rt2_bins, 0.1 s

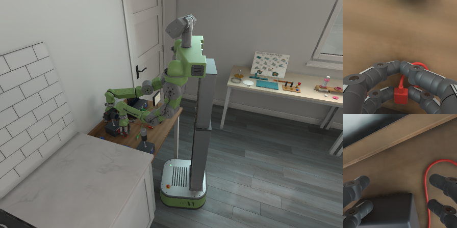R 661 -80 55, 12 13 -98, -60 -78 -18, 73, tips 18 -45 147, 18 45 146, -18 45 146, -18 -45 147. L 502 28 19, -2 11 -99, 8 99 11, 0, tips 18 5 146, 18 -4 146, -18 -12 145, -18 16 146. Base. Camera 12 1192 1111, 8 -80 -60, -100 -9 0

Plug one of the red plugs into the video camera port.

0 128 128 128 128 128 128 107 128 128 128 128 128 128 128 128 128 128 128 128 128 128 128 128 128 128 255 128 128 128 128 128 128 128 128 128 128 128 128 128 128 128
